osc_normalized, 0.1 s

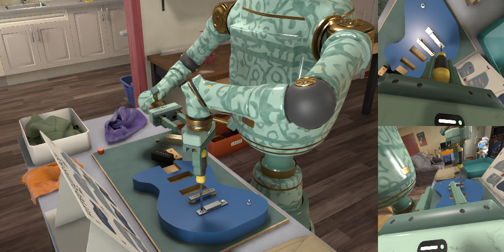R 308 -146 206, -9 99 -7, 100 9 0, 44. L 391 103 208, 0 0 -100, 81 58 0, 28. Base. Camera 818 800 733, -44 -78 -44, -86 51 -3

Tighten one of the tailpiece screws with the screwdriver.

[0.000, 0.000, 0.000, 0.000, 0.000, 0.000, 0.19, -0.003, 0.000, 0.000, 0.004, 0.012, -0.313, 0.67, 0.000, 0.000, 0.000]
